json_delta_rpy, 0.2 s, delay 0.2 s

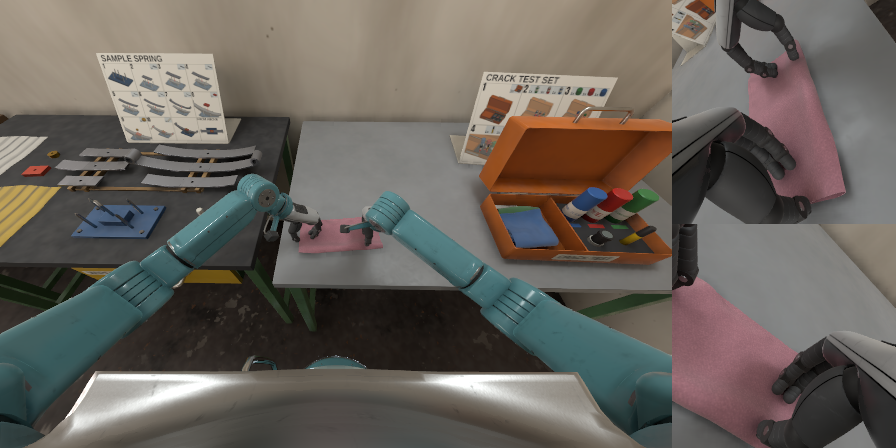R 483 -91 838, -14 1 -99, 99 -4 -14, 29, tips 15 24 124, 21 68 125, 4 69 125. L 482 92 838, -6 13 -99, -43 89 14, 29, tips 15 -24 124, 21 -69 125, 4 -69 125. Base. Head 0 54. Camera 125 0 1398, 58 0 -81, 0 -100 0

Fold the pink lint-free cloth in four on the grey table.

{"right": {"position": {"x": 7.9, "y": 0.2, "z": -0.2}, "rotation": {"roll": 0.0, "pitch": -0.1, "yaw": 5.9}, "grip": 0.32, "index": {"index_x": -0.1, "index_y": 1.3, "index_z": -0.5}}, "left": {"position": {"x": -11.0, "y": -4.1, "z": 0.0}, "rotation": {"roll": -0.1, "pitch": -0.1, "yaw": 5.6}}}
